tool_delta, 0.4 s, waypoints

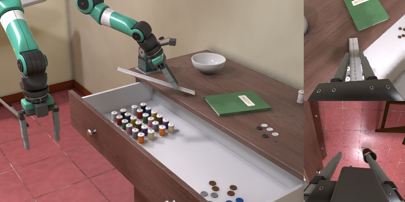R -317 684 1114, 0 100 0, -85 0 -52, 80. L 92 706 1571, 53 85 -3, -5 0 -100, 33. Base. Camera 758, 0 44 90, 100 0 0

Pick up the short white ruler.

R500500500 L472498500502497497491 B500500500
